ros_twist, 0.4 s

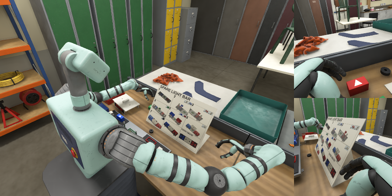R 440 -452 157, -45 54 -71, 76 64 0, 49, tips 12 8 105, 18 70 106, 3 70 105. L 630 194 78, 6 -60 -80, -99 -11 1, 52, tips 13 -7 105, 18 -71 105, 3 -72 105. Base. Camera -141 -511 806, 59 57 -57, 69 -73 -1

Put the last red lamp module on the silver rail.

right_twist: {linear: {x: 0.001, y: -0.001, z: 0.000}, angular: {x: 0.00, y: 0.00, z: 0.00}}
right_gripper: {position: 0.049}
right_thumb: {thumb_x: 0.000, thumb_y: 0.000, thumb_z: 0.000}
right_index: {index_x: 0.000, index_y: 0.000, index_z: 0.000}
right_middle: {middle_x: 0.000, middle_y: 0.000, middle_z: 0.000}
left_twist: {linear: {x: 0.078, y: -0.020, z: -0.031}, angular: {x: 0.05, y: -0.01, z: -0.20}}
left_gripper: {position: 0.052}
left_thumb: {thumb_x: 0.000, thumb_y: 0.000, thumb_z: 0.000}
left_index: {index_x: 0.000, index_y: 0.000, index_z: 0.000}
left_middle: {middle_x: 0.000, middle_y: 0.000, middle_z: 0.000}
cmd_vel: {linear: {x: 0.000, y: 0.000}, angular: {z: 0.000}}
